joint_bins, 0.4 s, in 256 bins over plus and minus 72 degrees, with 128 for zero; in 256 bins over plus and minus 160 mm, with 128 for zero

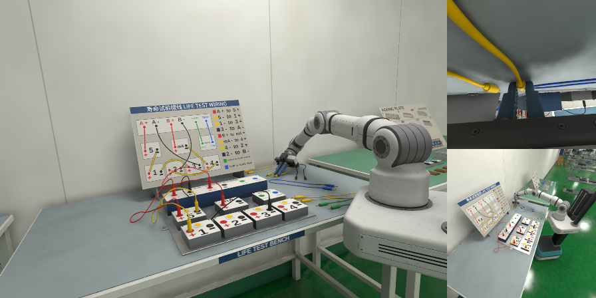R joints 47 80 40 43 97 45, 601 -363 16, 17 80 -57, -98 20 0, 11. Torso joints 512. Base. Camera 33 874 421, 58 -79 -19, -81 -58 -7

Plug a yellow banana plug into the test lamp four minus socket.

127 105 151 124 122 129 1 128 128 128 128
